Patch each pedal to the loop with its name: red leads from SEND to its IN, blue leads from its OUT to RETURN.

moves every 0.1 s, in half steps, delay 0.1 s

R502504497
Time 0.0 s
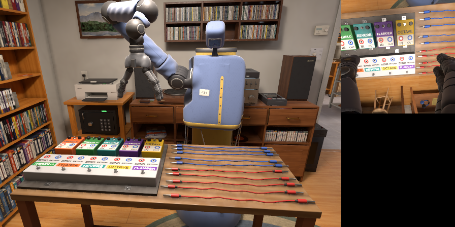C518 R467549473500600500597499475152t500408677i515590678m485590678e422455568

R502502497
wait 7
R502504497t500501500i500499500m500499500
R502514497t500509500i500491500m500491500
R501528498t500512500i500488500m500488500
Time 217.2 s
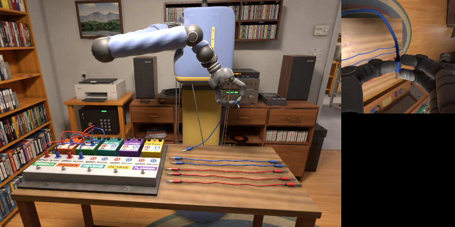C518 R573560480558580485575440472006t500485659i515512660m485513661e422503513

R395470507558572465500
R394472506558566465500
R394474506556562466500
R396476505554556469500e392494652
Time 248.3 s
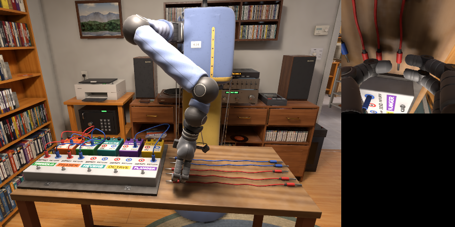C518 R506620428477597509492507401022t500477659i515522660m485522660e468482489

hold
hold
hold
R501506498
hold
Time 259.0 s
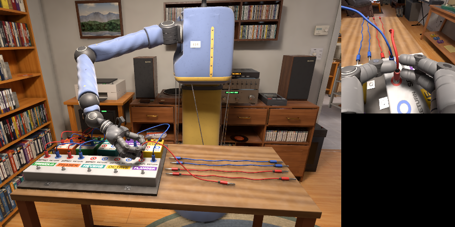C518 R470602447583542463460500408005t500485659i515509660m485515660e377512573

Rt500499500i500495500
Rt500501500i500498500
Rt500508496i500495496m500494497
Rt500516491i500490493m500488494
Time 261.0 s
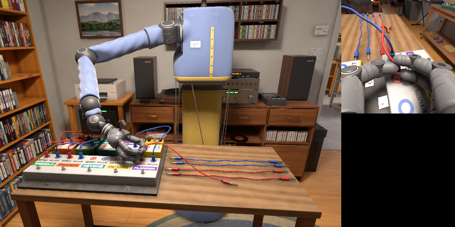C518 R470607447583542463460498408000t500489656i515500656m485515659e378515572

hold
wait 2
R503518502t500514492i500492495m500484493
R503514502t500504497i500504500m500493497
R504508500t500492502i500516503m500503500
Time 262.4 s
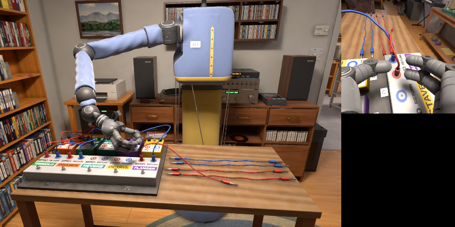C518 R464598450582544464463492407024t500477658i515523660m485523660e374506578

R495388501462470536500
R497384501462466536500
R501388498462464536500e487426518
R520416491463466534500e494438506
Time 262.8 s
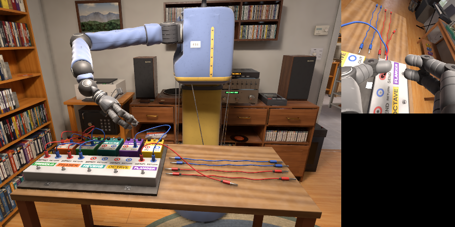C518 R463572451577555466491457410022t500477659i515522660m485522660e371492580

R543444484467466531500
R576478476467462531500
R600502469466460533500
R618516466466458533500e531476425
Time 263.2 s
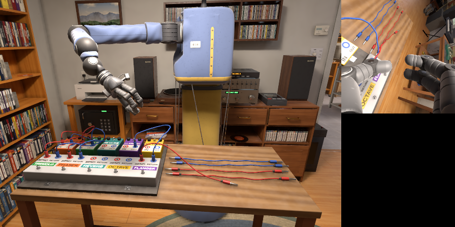C518 R471559449570564470526437427022t500477659i515522660m485522660e373482573

R624520465466456533500e541472417
R625524463465454535500e554474411
R622528464468454534500e557474410
R619534465469452532500e569474409
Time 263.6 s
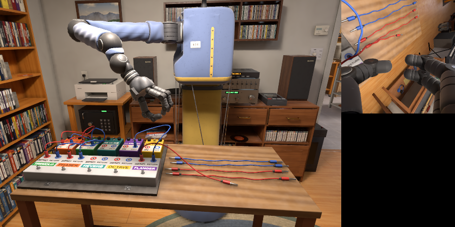C518 R493562442564572473558433454022t500477659i515522660m485522660e385477549

R621540466469450532500e576472408
R618544466471448532500e588474408
R618548466474448531500e596476411
R617548465475446529500e603478415
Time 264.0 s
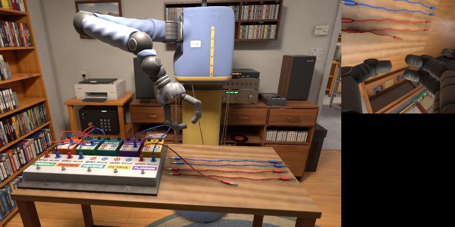C518 R521571434553582478584446501022t500477659i515522660m485522660e405471525

R610554468475446529500e605476423
R594566473478444529500e600482434
R576580478481444528500e597492444
R553592483483446525500e582500456
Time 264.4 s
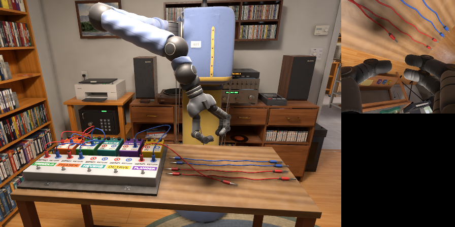C518 R544582428542589483584469544022t500477659i515522660m485522660e432467504

R534600490484448523500e566508468
R518602494488452521500e560516473
R512596496489456519500e556516478
R510588495490460517500
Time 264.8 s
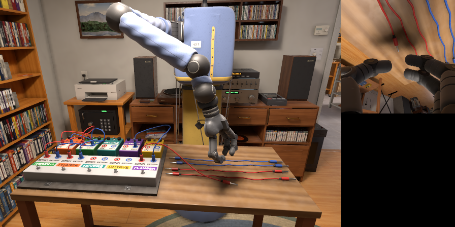C518 R552602425532594488564488576022t500477659i515522660m485522660e453470494

R509578496492466514500
R507558497497476510500
R504538498498484508500
R502518497498492503500
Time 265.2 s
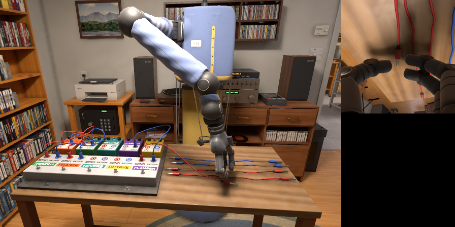C518 R554618425525596490543498590022t500477659i515522660m485522660e465475490

hold
hold
hold
R504516498499502502500
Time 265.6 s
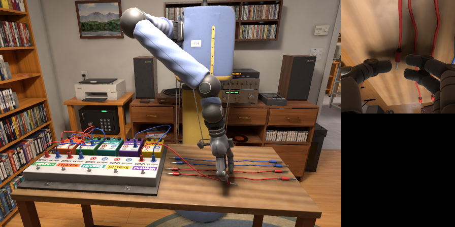C518 R554620425524596490539499592022t500477659i515522660m485522660e466476489

R504528498499506502500
R502536497501506503500
R500534496
R502532497500502500500
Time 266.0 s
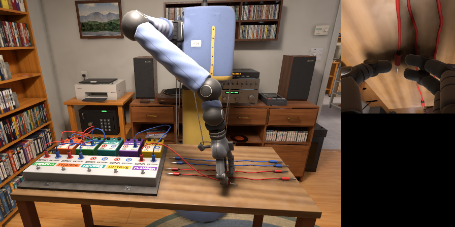C518 R554624425523597489542500591022t500477659i515522660m485522660e468479489

R503524499
R501514498
R501508498
hold
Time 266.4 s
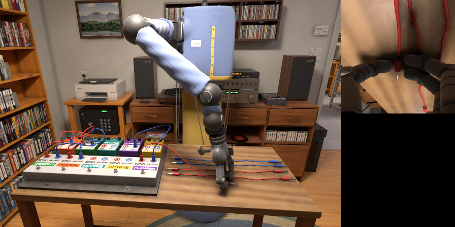C518 R554628425523597489543500590022t500477659i515521659m485522660e468482489

hold
Rt500504500i500496501m500495500
hold
Rt500504500m500495500
Rt500503500i500496501m500495500
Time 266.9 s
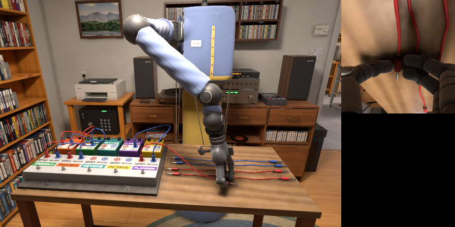C518 R554628425523597489543500590016t500480659i515519659m485519660e468482489

Rt500503500i500496501m500495500
Rt500503500i500496501m500495500
Rt500504500i500496501m500495500
Rt500499500i500496501m500499500
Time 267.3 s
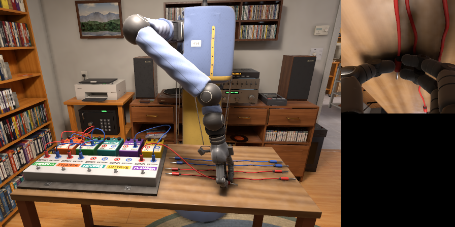C518 R554628425523597489543500590008t500483659i515515659m485513660e468482489

Rt500502498i500498499m500497498
Rt500509495i500494497m500492496
Rt500514492i500490495m500488494
Rt500515491i500489494m500487493
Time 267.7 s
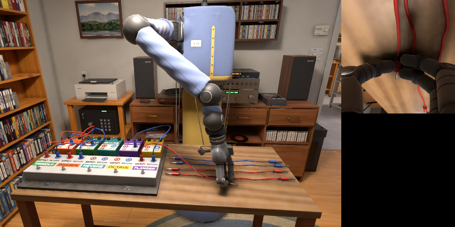C518 R554628425523597489543500590007t500483659i515513659m485512660e468482489

R501498498t500515491
R501482498m500486493
R498462499501508498500t500514491i500490495m500487493
R495448501503518495500t500511494i500493497m500489495e450458514
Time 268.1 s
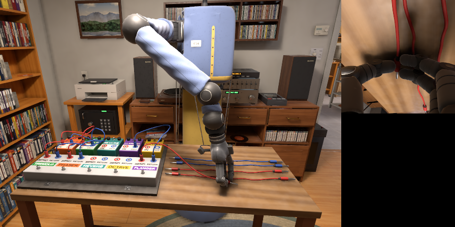C518 R554626425523597489543500590006t500484659i515512659m485513661e468481489

R486436503505530491500t500511493
R481424507508542486500t500513492i500492496m500488494
R475414511513554482500t500514491i500490495m500487493
R472402511515560479500t500516490i500489494m500486492e390468546
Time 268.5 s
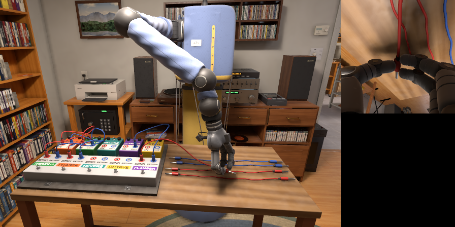C518 R551612426526595486561494579006t500484659i515512660m485513661e457474492

R471400513518560478500
R466402514519562476500
R454416519521562477500
R439438528522560476500e380498575
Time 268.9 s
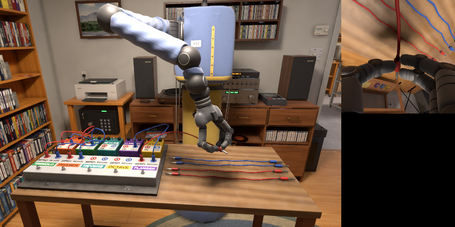C518 R545590430535592483587475543006t500484659i515512660m485513661e437470502

R424456536523560474500e369506589
R411472542524558475500
R402480546525558473500
R402484546527556474500
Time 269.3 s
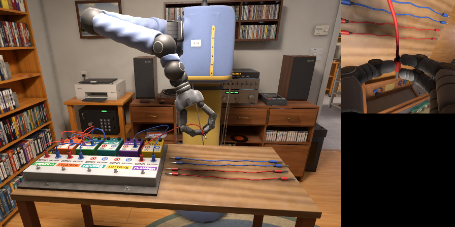C518 R529578438543588479589455496006t500484659i515512660m485513661e413471517

R401482548528556473500
R404480547531556472500
R404482547531554472500e400508634
R402480546531554472500
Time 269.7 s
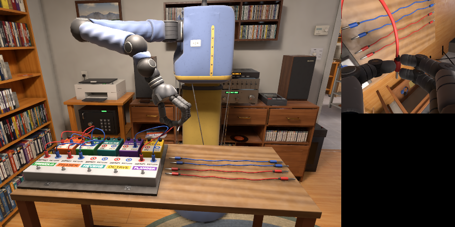C518 R507573449551583476567445451006t500484659i515512660m485513661e391478541

R402482546534552471500
R404482547535550470500
R403480544535550470500e433506642
R401480548536550471500e441498644
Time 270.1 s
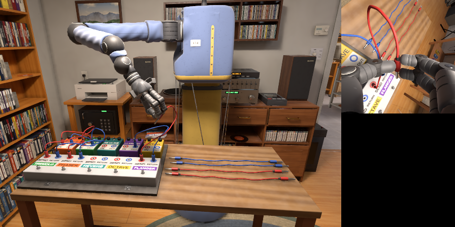C518 R486567460558577473529449419006t500484659i515512660m485513661e376481566

R404480547539548470500
R402480546540548468500
R406484544539544470500
R411490542539542470500
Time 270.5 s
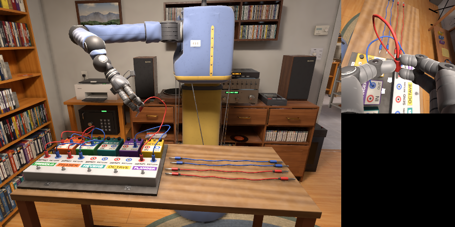C518 R465562471565570471486473405006t500484659i515512660m485513661e367481591

R428512531530532466500
R445546521512520461500
R463574511495508457500e493518566
R476588504487502459500
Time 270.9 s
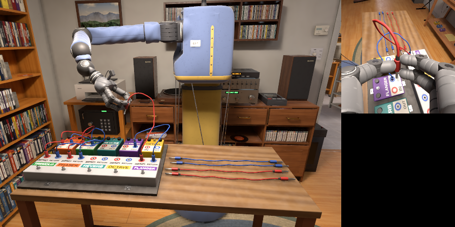C518 R449564479574558467460499408006t500484659i515512660m485513661e364484609

R487590499484500465500
R491596499486502468500
R494594499488502474500
R499588502490502485500
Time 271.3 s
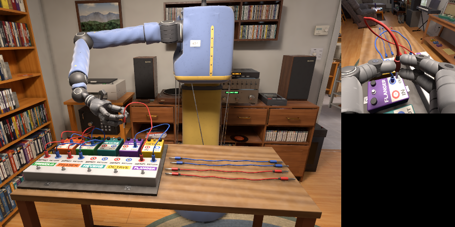C518 R445579480586536463460501408006t500484659i515512660m485513661e365492609

R503576499t500514491i500491494m500487492e506528487
R504560498t500512492i500492495m500488493
R504548498500500500500t500512493i500492496m500488494
R503530499
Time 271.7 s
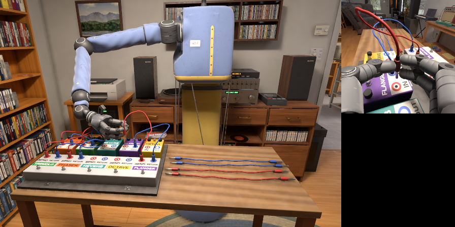C518 R444595480588526461459500409006t500484659i515512660m485513661e367499603

Rt500514492i500491495m500487493
Rt500515490i500490494m500486492
Rt500516490i500488494m500485492
hold
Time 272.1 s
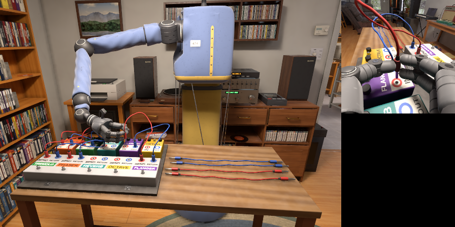C518 R445600480588526461459500409006t500484660i515512660m485513661e367501602

R502504497
R500510496503500502500
R499516495505500503500
R499516495t500515490i500490494m500487492
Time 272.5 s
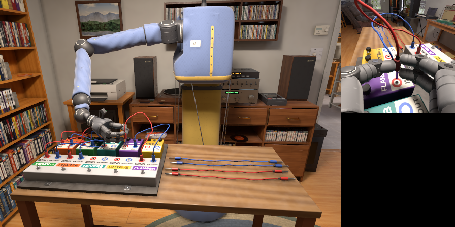C518 R445600480588527461459501409005t500484660i515512660m485512662e367501601

R499514497502500501500t500513492i500492495m500488493
R501514498t500514491i500490495m500487493
R501514498t500516490i500489494m500485492
R503520499t500517489i500488493m500485491
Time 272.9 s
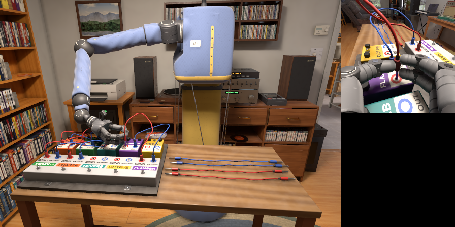C518 R444603480588529461459502409005t500484660i515512660m485512662e367501600

R502522497
R502524497
R502522497
R501518498
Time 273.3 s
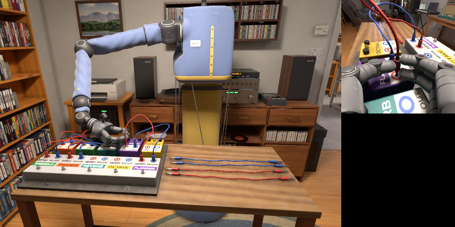C518 R444606480587530461459501409005t500484660i515512660m485512661e368503599

hold
hold
hold
R500506496t500511493i500494496m500491494
R500502496t500501497i500502499m500501497
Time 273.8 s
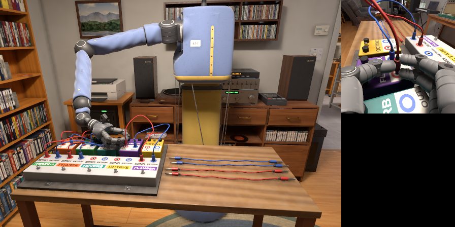C518 R444608480587530461459501409005t500484660i515512660m485512662e368503599

R502498497501500498500t500495499i500507500m500507498
R506482494505500510500t500494499i500508500m500508499
R509468494508500521500m500508501e488462532
R513472494506498518500t500498500e491474527
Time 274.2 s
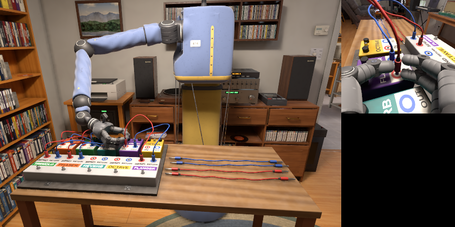C518 R445606480586534461459501409014t500481659i515517660m485517659e367501599

R515490495i500501500m500501500
R511498493m500499500
hold
hold
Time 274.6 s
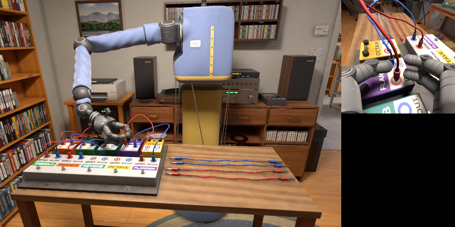C518 R447603479583542463459500409020t500478658i515520660m485521660e367498601

hold
Rt500505500i500495500m500495500
hold
Rm500495500
Rt500503500i500495500m500495500
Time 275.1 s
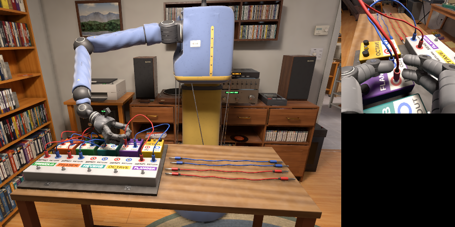C518 R447602479583542463459500409012t500482659i515517660m485517660e367498600

Rt500503500m500495500
Rt500503500i500495500m500495500
Rt500499500i500495501m500500499
Ri500495500m500501499
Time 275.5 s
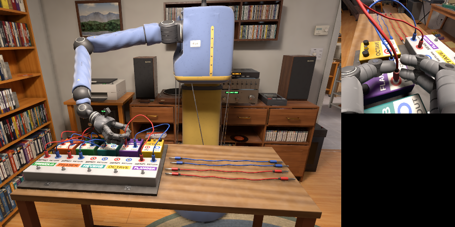C518 R447602479583542463459500409005t500485659i515512660m485513661e367498600

Ri500495500
Ri500495500
Rt500501500i500498500
Rt500509496i500495497m500494497
